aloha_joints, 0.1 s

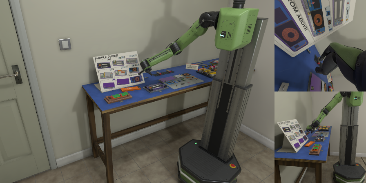R joints -3 45 63 -107 82, 163 -615 88, -66 5 -75, -33 -91 23, 14, tips 15 27 124, 15 67 125, 7 44 74, -10 40 66. Torso joints 860. Base. Camera 1344 602 722, -58 -69 -44, -77 64 1
[-0.055, 0.792, 1.092, -1.868, 1.439, 0.14, 0.015, 0.027, 0.124, 0.015, 0.067, 0.125, 0.007, 0.044, 0.074, -0.010, 0.040, 0.066, 0.860, 0.000, 0.000, 0.000]

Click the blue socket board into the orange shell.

[-0.046, 0.790, 1.087, -1.870, 1.434, 0.14, 0.015, 0.027, 0.124, 0.015, 0.068, 0.126, 0.007, 0.044, 0.074, -0.010, 0.040, 0.066, 0.860, -0.025, 0.000, -0.022]
